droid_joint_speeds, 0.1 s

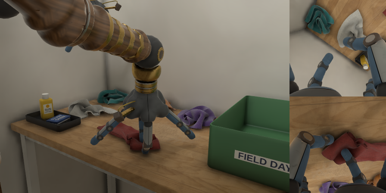R joints 11 -22 -15 98 2 -66 -37, 394 -130 24, 18 14 -97, 76 61 23, 32, tips 0 -26 179, 146 0 157, 0 26 179, -146 0 158. L joints -46 13 54 108 -9 -103 63, 638 251 300, 21 0 -98, -25 -97 -6, 41, tips 0 30 179, 146 0 158, 0 -30 179, -144 0 160. Torso joints 689. Base. Camera -181 -481 339, 83 50 -25, 52 -86 0

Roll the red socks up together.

[0.00, 0.03, -0.04, -0.03, -0.02, 0.00, 0.04, 0.87, 0.000, 0.047, 0.000, 0.000, 0.000, 0.000, 0.000, -0.046, -0.001, 0.000, 0.000, 0.000, 0.00, 0.00, 0.00, 0.00, 0.00, 0.00, 0.00, 0.79, 0.000, 0.000, 0.000, 0.000, 0.000, 0.000, 0.000, 0.000, 0.000, 0.000, 0.000, 0.000, 0.000, 0.000, 0.000, 0.00]
